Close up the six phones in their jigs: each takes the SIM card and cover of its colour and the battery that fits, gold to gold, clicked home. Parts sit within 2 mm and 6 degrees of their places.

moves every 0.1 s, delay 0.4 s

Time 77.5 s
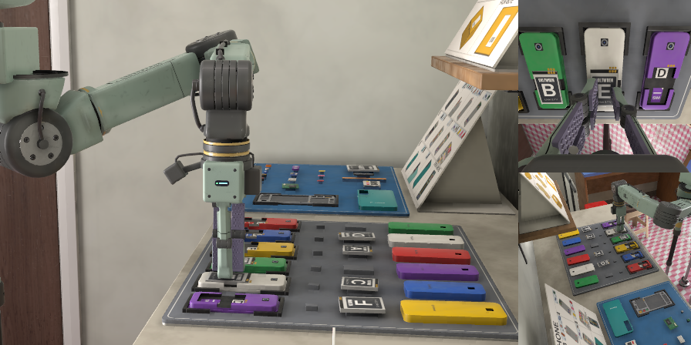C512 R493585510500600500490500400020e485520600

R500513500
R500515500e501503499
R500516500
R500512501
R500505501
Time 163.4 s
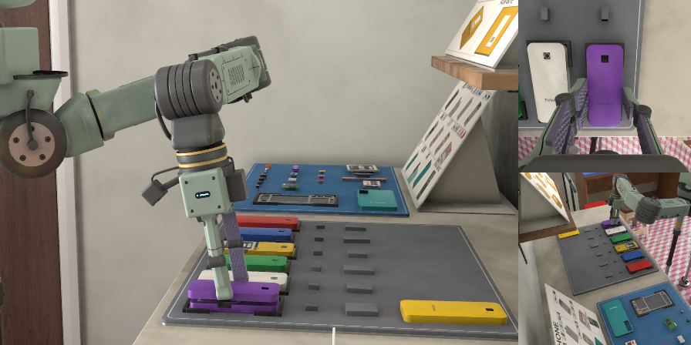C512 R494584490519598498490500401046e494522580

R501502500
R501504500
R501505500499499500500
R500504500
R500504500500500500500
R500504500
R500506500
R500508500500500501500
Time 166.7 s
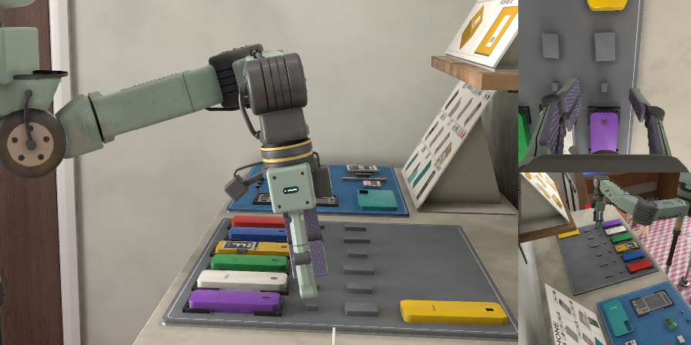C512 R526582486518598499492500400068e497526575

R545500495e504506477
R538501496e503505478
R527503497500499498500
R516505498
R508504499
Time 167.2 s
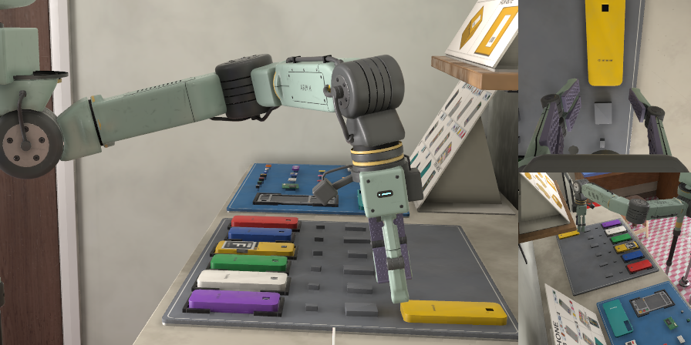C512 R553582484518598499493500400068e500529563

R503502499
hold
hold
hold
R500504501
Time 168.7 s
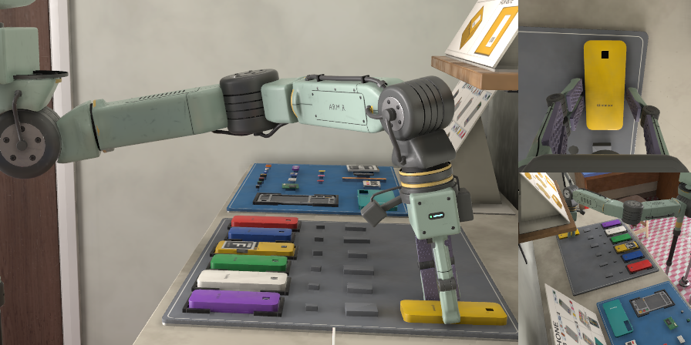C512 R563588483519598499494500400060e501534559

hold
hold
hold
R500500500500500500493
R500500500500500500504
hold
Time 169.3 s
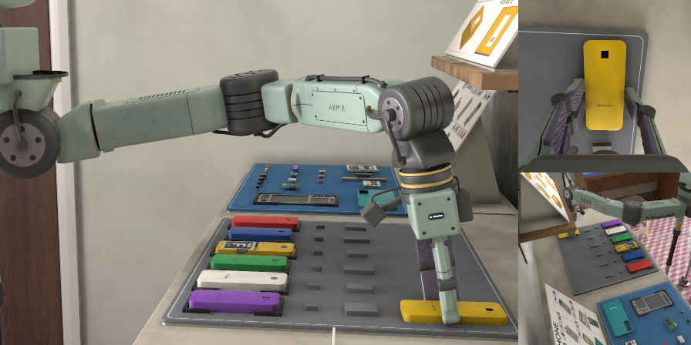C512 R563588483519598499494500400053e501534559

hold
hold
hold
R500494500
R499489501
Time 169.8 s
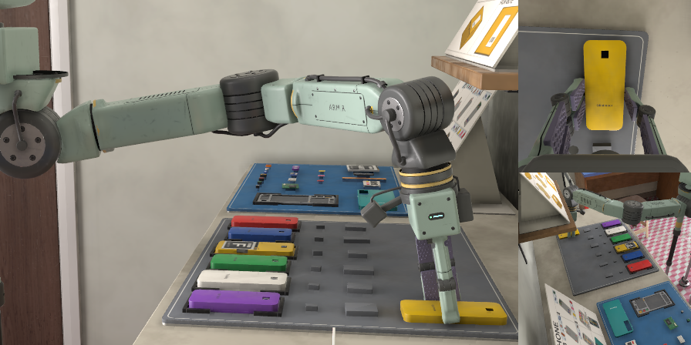C512 R563588483519598499494500400053e501534559

R495486505
R489486512e497489516
R479490523500501500500e495490533
R471495533e492492545
R467499537e489494549
R466500538e486495548
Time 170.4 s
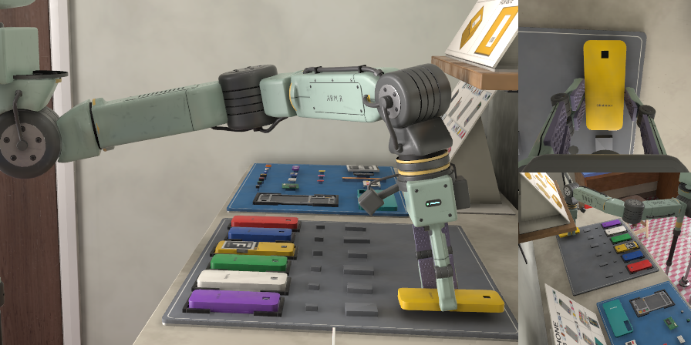C512 R561583485520598499494500400053e500530562

R465500538500501502500e484496545
R465501538e481497545
R466500538e480498541
R465500539e477499542
R465500538500501501500e474499540
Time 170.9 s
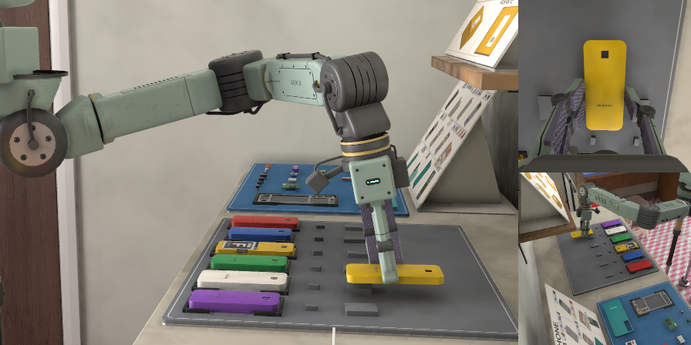C512 R543582504520598498492500400053e493527588

R465501538e471500540
R466501537e470501537
R466500537
R466500539
R467500537
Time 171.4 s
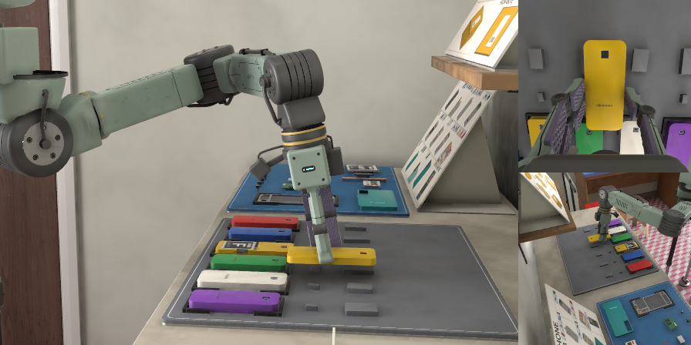C512 R524582525520598498491500400053e479526611

R469501534501501501500e462504529
R474501529
R482502521
R489504513
R495505505
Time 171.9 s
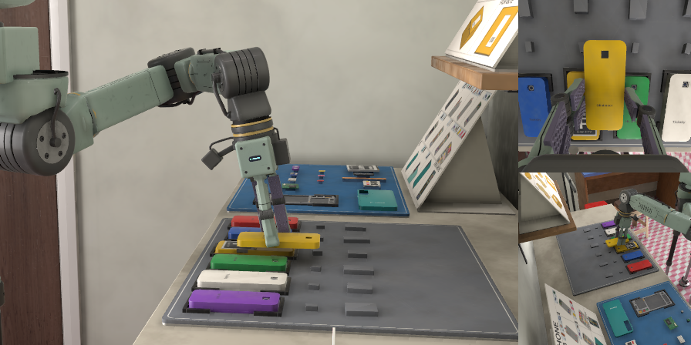C512 R506582544520598498491500400053e460528629

R498505501
R500504500
hold
hold
hold
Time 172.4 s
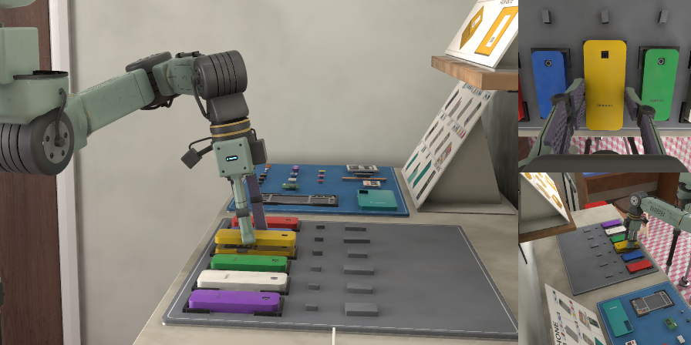C512 R500584551519598498490500400053e452531634

R500503500
R499505500
R499505500
R500504500
R500503500
R500504500
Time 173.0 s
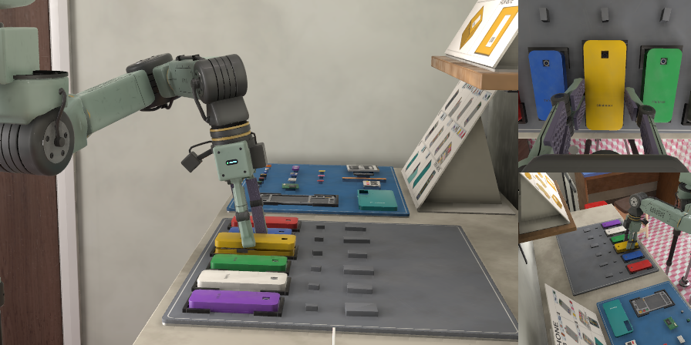C512 R500585551519598498490500400053e452532634

R500506500
R500508500500500501500
R500511500
R500513500500500502500
R500513500
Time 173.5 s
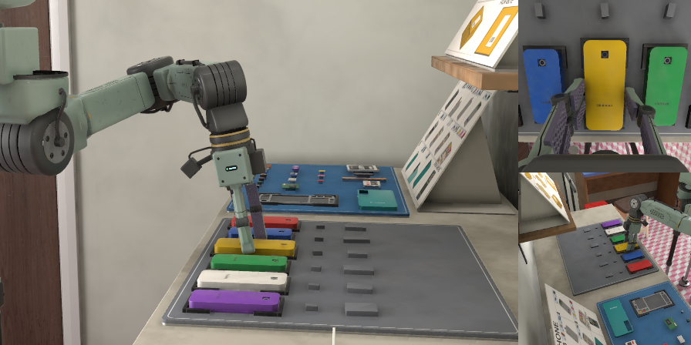C512 R500587551519598498490500400053e452533634

R500510500
R499504500
R499499500499500500510e496498502
R499498500499500500508
hold
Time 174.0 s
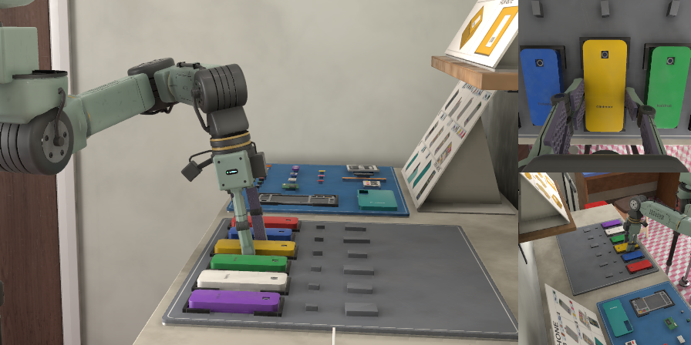C512 R500588551519598499490501400053e453533634

hold
R500500500500500500500
hold
hold
R500494500
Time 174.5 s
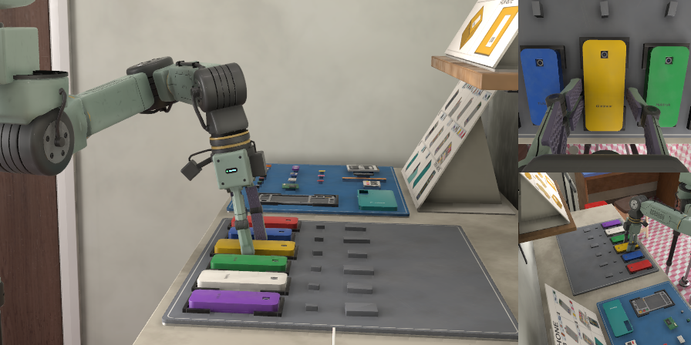C512 R500588551519598498490500400061e452533634

R499487500500500501528
R499480500500500502500
R500473500501500504500
R500465500501500507500
R500458500501500508500e506477490
R500454500501500509500e506474488
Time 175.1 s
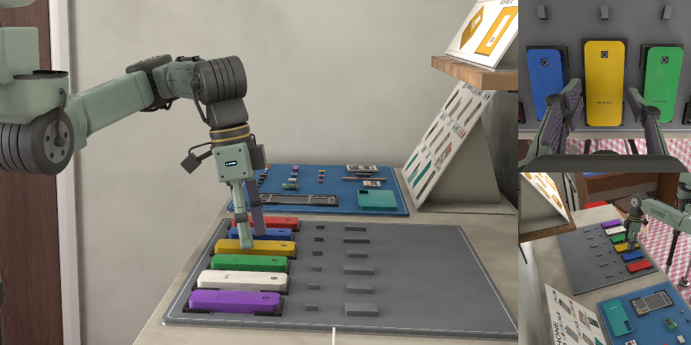C512 R500583551518598498490500400068e452531634

R499457500501500508500e507478488
R500468500501500506500e506484490
R500481500500500504500
R500492500500500502500
hold
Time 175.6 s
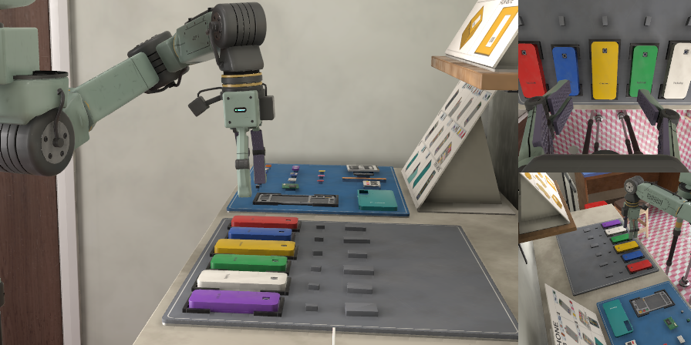C512 R500560551504600499490500400090e455519629

hold
hold
hold
hold
hold
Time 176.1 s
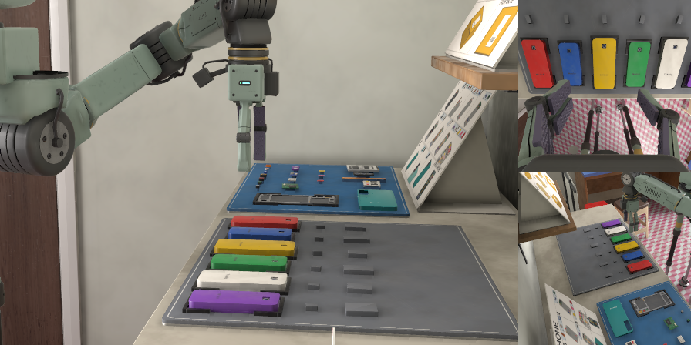C512 R500555551500600500490500400090e456517627

hold
hold
hold
hold
hold
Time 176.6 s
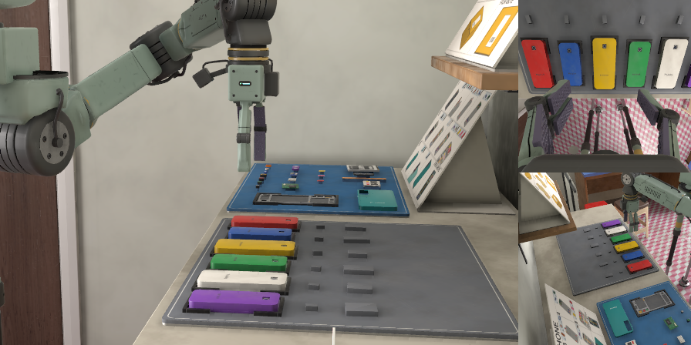C512 R500555551500600500490500400090e456517627

hold
hold
hold
hold
hold
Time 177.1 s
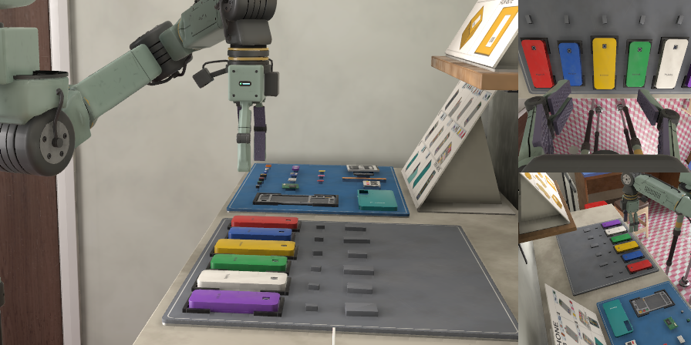C512 R500555551500600500490500400090e456517627

done
